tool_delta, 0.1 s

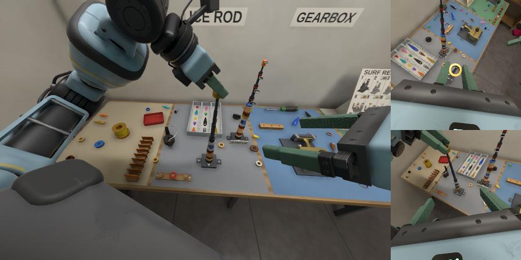R 169 172 153, -44 63 64, 82 0 57, 110. L 59 161 298, 64 73 23, 32 1 -95, 28. Base. Head 26 46. Camera 505, 0 72 70, 100 0 0

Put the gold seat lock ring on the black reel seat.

R500500500 L467501536500500500496 B500500500
